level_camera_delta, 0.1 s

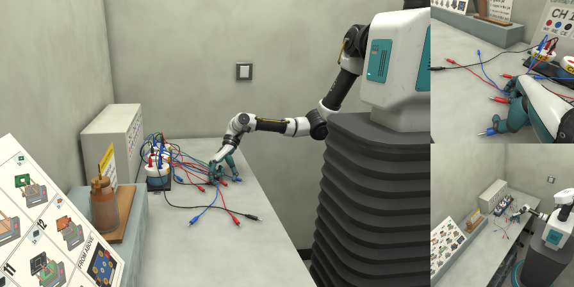R 36 501 1028, 21 88 -44, -90 -1 -44, 40, tips 15 12 118, 14 90 119, 6 43 73, -10 40 66, -21 39 60. Base. Camera 512, 0 33 95, 100 0 0

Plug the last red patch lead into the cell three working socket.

R498509494500499498463t502524495i504467493m501500497r500500497l501500497 B500500500
